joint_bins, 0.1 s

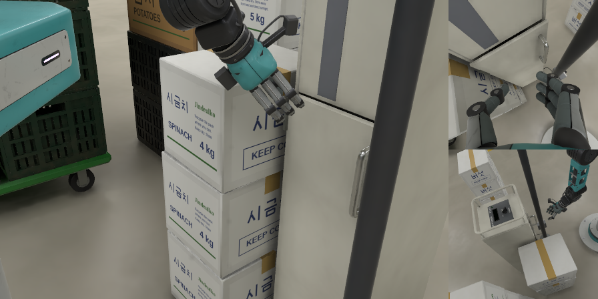R joints -57 66 119 21 -43 137, 378 386 729, 56 37 -74, 37 -91 -17, 42, tips 0 -30 122, 19 27 123, 0 27 123, -19 27 123. Camera 379 -306 989, -12 88 -46, 99 14 1

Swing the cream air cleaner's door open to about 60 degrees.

128 135 117 137 139 132 84 128 118 130 128 134 129 128 134 129 128 134 129
